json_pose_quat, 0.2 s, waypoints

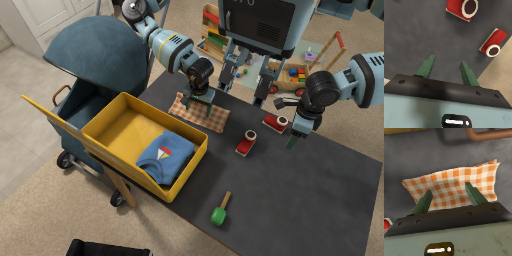R 391 -54 44, 0 -1 -100, 12 -99 1, 80. L 405 303 151, 9 0 -100, -99 -9 -9, 60. Base. Camera 927 246 806, -48 -30 -82, -53 85 0
{"right": {"position": [0.391, -0.054, 0.044], "rotation": [0.006, 0.998, 0.061, 0.002], "gripper": 0.080}, "left": {"position": [0.405, 0.303, 0.151], "rotation": [0.030, -0.737, 0.674, -0.034], "gripper": 0.060}, "base": [0.000, 0.000, 0.000]}

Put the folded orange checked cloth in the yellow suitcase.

{"right": {"position": [0.383, -0.033, 0.045], "rotation": [0.006, 0.998, 0.064, 0.002], "gripper": 0.072}, "left": {"rotation": [0.030, -0.737, 0.675, -0.035]}}
